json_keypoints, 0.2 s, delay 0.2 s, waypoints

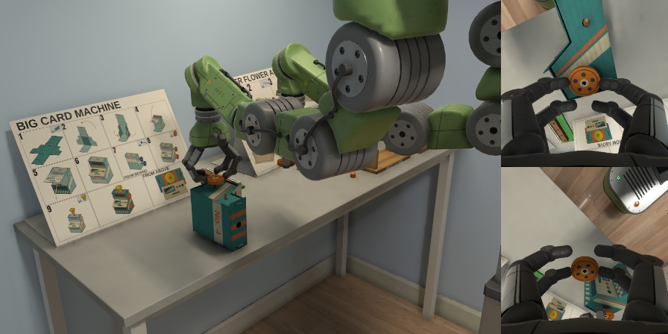R 522 -119 953, 0 -1 -100, -71 71 0, 28, tips 18 -23 130, 18 21 129, -18 27 130, -18 -27 130. L 636 47 934, -1 -1 -100, 35 94 -1, 37, tips 19 26 131, 18 -28 131, -18 -18 129, -18 19 129. Base. Camera -282 778 1426, 68 -64 -37, -69 -72 -3
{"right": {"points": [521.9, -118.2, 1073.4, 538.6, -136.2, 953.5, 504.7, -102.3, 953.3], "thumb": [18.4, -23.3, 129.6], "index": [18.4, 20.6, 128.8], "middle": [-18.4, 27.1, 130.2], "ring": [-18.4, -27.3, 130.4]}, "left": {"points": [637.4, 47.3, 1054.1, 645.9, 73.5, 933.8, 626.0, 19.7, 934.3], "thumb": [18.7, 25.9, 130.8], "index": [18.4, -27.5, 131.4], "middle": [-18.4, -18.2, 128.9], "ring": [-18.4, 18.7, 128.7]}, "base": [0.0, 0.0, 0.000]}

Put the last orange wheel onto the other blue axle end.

{"right": {"points": [522.2, -118.1, 1073.4, 538.8, -136.4, 953.5, 504.7, -102.0, 953.3], "thumb": [18.4, -24.1, 129.9], "index": [18.4, 20.4, 128.7], "middle": [-18.4, 21.1, 128.1], "ring": [-18.4, -21.3, 128.3]}, "left": {"points": [637.4, 47.6, 1048.1, 643.3, 66.5, 927.9, 628.5, 26.3, 928.4], "thumb": [18.6, 20.6, 128.5], "index": [19.4, -18.5, 128.4], "middle": [-18.4, -18.1, 128.9], "ring": [-18.4, 18.6, 128.8]}, "base": [0.0, -0.1, 0.000]}
